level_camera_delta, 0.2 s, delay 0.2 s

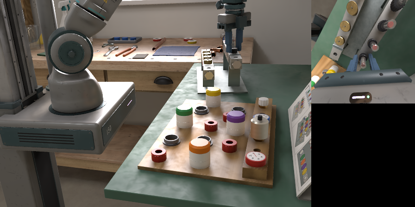R 260 259 1162, 0 100 0, 88 0 48, 33. Base. Camera 397, -2 36 93, 100 6 0

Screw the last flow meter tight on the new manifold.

R500500500500506500488
